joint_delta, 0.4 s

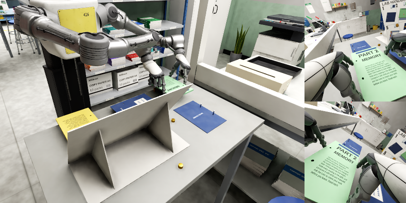R joints 84 14 -77 91 -134 96 -69, 554 129 63, 4 7 -100, 95 -30 1, 71, tips 9 -10 132, 16 107 135, 7 47 81, -11 43 72. L joints 20 59 -23 121 60 -62 42, 590 280 64, -9 -38 -92, -98 19 1, 74, tips 9 10 133, 16 -113 134, 6 -47 81, -11 -43 71. Torso joints 722. Base. Camera 1054 -636 565, -48 69 -55, 81 59 4

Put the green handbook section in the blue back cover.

R498541498449501438441485t501504501i505491502m500500500r501500500 L588431449416472488500485t501495501i504504501m500500500r501500500 B500500500
